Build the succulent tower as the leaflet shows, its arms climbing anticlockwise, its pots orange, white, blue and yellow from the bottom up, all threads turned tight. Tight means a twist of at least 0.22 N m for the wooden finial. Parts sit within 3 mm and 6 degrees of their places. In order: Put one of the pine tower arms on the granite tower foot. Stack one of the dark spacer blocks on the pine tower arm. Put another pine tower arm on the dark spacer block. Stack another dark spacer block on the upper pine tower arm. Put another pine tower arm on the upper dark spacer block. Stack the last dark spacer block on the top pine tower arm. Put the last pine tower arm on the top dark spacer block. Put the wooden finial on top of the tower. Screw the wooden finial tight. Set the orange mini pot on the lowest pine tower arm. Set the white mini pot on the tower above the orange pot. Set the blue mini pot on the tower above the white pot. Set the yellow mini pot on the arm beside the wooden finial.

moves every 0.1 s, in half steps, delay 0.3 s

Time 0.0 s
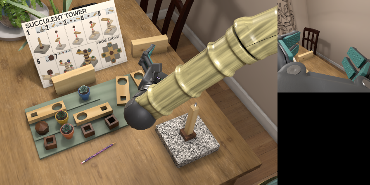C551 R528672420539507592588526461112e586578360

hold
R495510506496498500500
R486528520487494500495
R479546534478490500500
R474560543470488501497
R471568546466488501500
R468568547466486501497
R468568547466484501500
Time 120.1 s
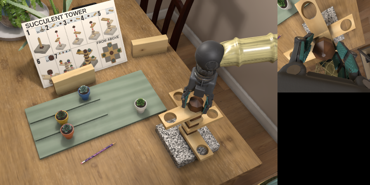C551 R555719414500600500599500488062e673637402

R500500500501396498500
R500500500501396498500
R498500499500398500500e505524507
R499500497500398500500
R500500500503396499500
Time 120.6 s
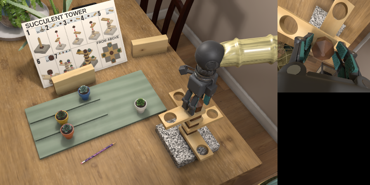C551 R555718414500600500564500577062e674642404

R498500499503396499500
R498500499501396498500e503522508
R498500499501398498500
R500500500501398498500
R500498500502396501500
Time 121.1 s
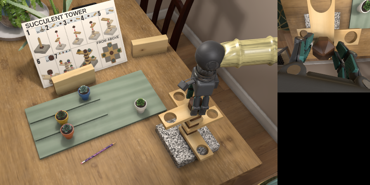C551 R555718414500600500471500596062e675647405

R499500497502396501500
R499500497501398498500e501520507
R498500499501398498500
R499502502501396498500
R500500500503396499500
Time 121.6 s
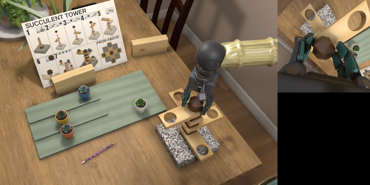C551 R555718413500600500404500528062e675652407

R498498499503398499500
R498500499503400499500e500518504
R498500499501404498500
R501500498500422500500
R499498497500442500500
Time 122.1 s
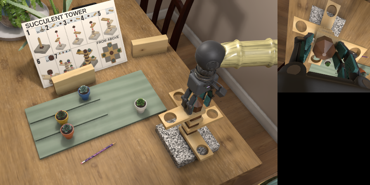C551 R555718414500600500423500436062e675656408

R499500497500468500500
hold
hold
R500498500500502500460
R500498500501500498460
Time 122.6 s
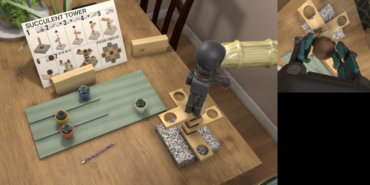C551 R555719413499600499460499408062e676657408

R500500500501500498460
R499500502500500500490
R499500502502504501490
R499500502500524500490
R500500500500548500500
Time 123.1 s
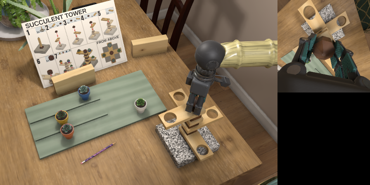C551 R555718413500600499460499408049e675657408

R500500500500572500500e503496499
R500500500497590501500
R500500500497598501500
R500500500497600501500
R499500502499600502500e502490496
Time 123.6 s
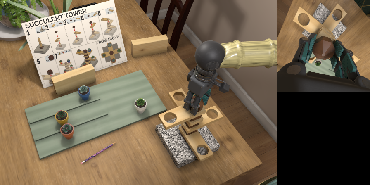C551 R555718413500600500419500441049e675655408

R499500502499598502500
R499500502498598504500
R499500502498600504500
R499500502501600503500e504492495
R499500502501600503500
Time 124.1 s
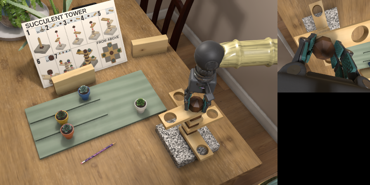C551 R555718413501600500405501531049e675651407

R499500502501598503500
R499500502499598502500
R499500502499600502500
R499500502499602502500e501486494
R499500502499602502500
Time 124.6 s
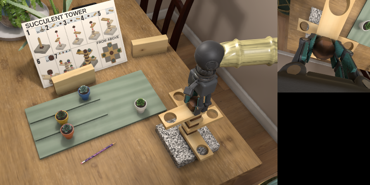C551 R555718413500600499470501595049e674647405

R499500502499602502500
R499500502499604502500e500486496
R499500502497604501500
R499500502498604504500
R499500502498604504500
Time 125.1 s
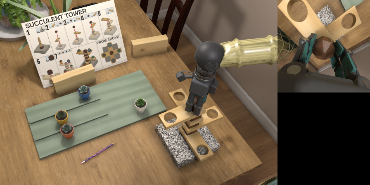C551 R555719413500600500563499578049e674642404

R499500502498604504500e502486492
R499500502498604504500
R499500502498604504500
R499500502500604504500e503484490
R499500502500604504500
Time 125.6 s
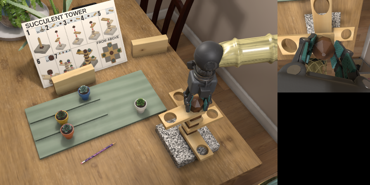C551 R555719413501600500599499489049e672637402

R499500502500598504500
R499500502501578503500
R499500502502554501500
R499500502502528501500
hold
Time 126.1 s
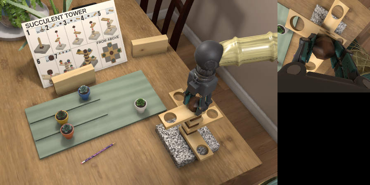C551 R555719413500600499553499415049e671631400

hold
R499500502502498501513
hold
hold
hold
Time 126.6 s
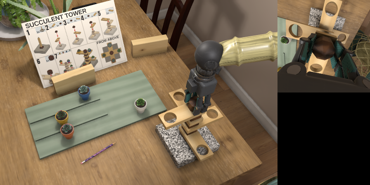C551 R555719413500600499542499409051e671629399

hold
R500500500500484500500e505510504
R500500500500462500500
R500500500503436499500
R499500497503414499500
